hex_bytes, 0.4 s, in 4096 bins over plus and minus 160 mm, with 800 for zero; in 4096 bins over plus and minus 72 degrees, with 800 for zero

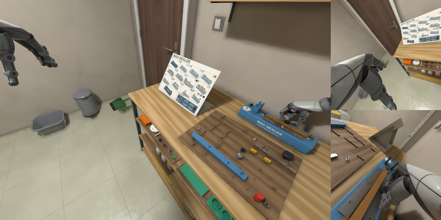R 649 492 488, -2 100 3, -65 -4 76, 8, tips 17 31 122, 19 65 124, 7 47 80, -11 43 71. L -374 154 356, 0 100 0, -6 0 -100, 104, tips 9 10 133, 25 -112 135, 6 -113 135, -11 -113 131. Base. Camera 568, 0 65 76, 100 0 0

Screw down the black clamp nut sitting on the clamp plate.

7F77F67FE8157F4939FFF80283F7F17FE7C77E58017FA7D08008047D2800800800800800800000800800800800800800800800800800800800800800800
